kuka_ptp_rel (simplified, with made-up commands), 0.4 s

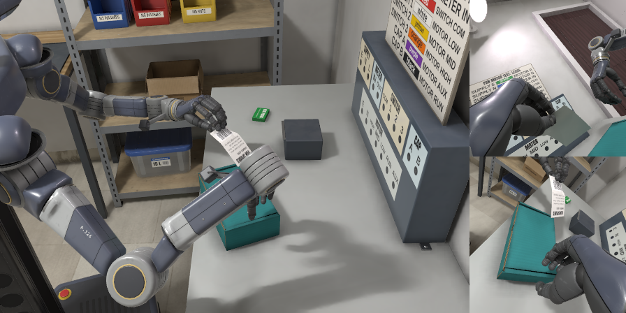R joints 46 67 -42 70 84 -105 -54, 523 -279 935, -4 3 -100, 32 95 1, 28, tips 15 25 125, 21 68 126, 4 68 125, -12 69 122, -27 71 109. L joints 54 46 -88 104 -26 8 75, 517 -19 988, 55 -73 -40, -25 32 -91, 0, tips 15 -43 124, 21 -54 125, 4 -52 126, -12 -48 121, -28 -50 109. Torso joints 485. Base. Camera 310 -941 1614, 21 77 -61, 95 -29 -4

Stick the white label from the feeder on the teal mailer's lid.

R: PTP_REL {A1 0.02, A2 -0.01, A3 0.01, A4 0.06, A5 0.01, A6 -0.01, A7 0.03}
R: GRIP(28.1)
L: PTP_REL {A1 -12.45, A2 5.80, A3 5.58, A4 -12.89, A5 4.50, A6 16.79, A7 2.26}
